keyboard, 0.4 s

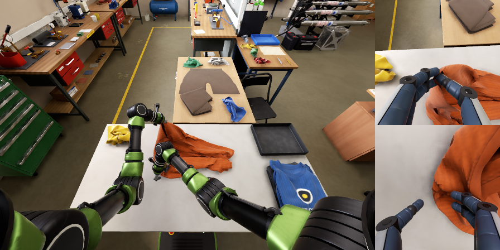R -156 903 324, 0 100 7, 51 -6 86, 53, tips 0 -36 146, 12 34 147, -12 34 146. L -171 701 579, 0 87 50, 99 7 -12, 0, tips 0 4 145, 12 -5 147, -12 -4 146. Base. Head 0 52. Camera 957, 0 79 62, 100 0 0

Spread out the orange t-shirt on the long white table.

R> a1 f8 s2 k1 q1
